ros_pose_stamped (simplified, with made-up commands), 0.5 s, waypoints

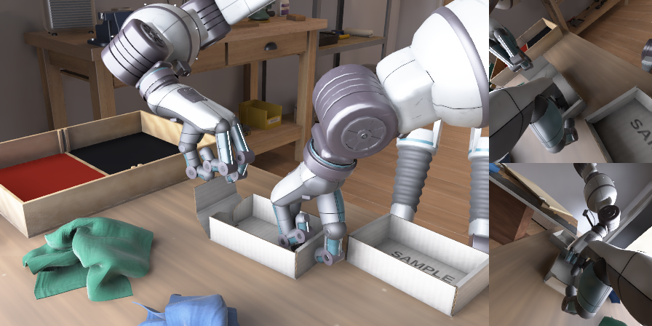R 606 -343 74, 8 21 -97, 25 94 23, 14, tips 24 34 133, 26 81 135, 9 55 92. L 656 -170 3, 10 20 -97, 44 87 22, 0, tips 25 -43 133, 28 -68 133, 8 -56 78. Camera 1245 -22 401, -85 -37 -38, -40 92 0
right_pose: {position: {x: 0.6060, y: -0.3427, z: 0.0742}, orientation: {x: 0.131, y: 0.985, z: 0.111, w: 0.026}}
right_gripper: {position: 0.0136}
right_thumb: {thumb_x: 0.0238, thumb_y: 0.0339, thumb_z: 0.1330}
right_index: {index_x: 0.0259, index_y: 0.0812, index_z: 0.1353}
right_middle: {middle_x: 0.0086, middle_y: 0.0545, middle_z: 0.0925}
left_pose: {position: {x: 0.6560, y: -0.1700, z: 0.0035}, orientation: {x: 0.230, y: 0.967, z: 0.109, w: 0.027}}
left_gripper: {position: 0.0000}
left_thumb: {thumb_x: 0.0254, thumb_y: -0.0434, thumb_z: 0.1331}
left_index: {index_x: 0.0277, index_y: -0.0677, index_z: 0.1334}
left_middle: {middle_x: 0.0083, middle_y: -0.0562, middle_z: 0.0775}

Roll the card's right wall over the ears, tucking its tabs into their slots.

right_pose: {position: {x: 0.5943, y: -0.3904, z: 0.0637}, orientation: {x: 0.129, y: 0.957, z: 0.254, w: 0.045}}
right_gripper: {position: 0.0135}
right_thumb: {thumb_x: 0.0238, thumb_y: 0.0349, thumb_z: 0.1330}
right_index: {index_x: 0.0252, index_y: 0.0816, index_z: 0.1348}
right_middle: {middle_x: 0.0086, middle_y: 0.0545, middle_z: 0.0926}
left_pose: {position: {x: 0.6556, y: -0.1697, z: -0.0052}, orientation: {x: 0.228, y: 0.967, z: 0.112, w: 0.027}}
left_thumb: {thumb_x: 0.0261, thumb_y: -0.0590, thumb_z: 0.1260}
left_index: {index_x: 0.0295, index_y: -0.0589, index_z: 0.1286}
left_middle: {middle_x: 0.0084, middle_y: -0.0553, middle_z: 0.0794}
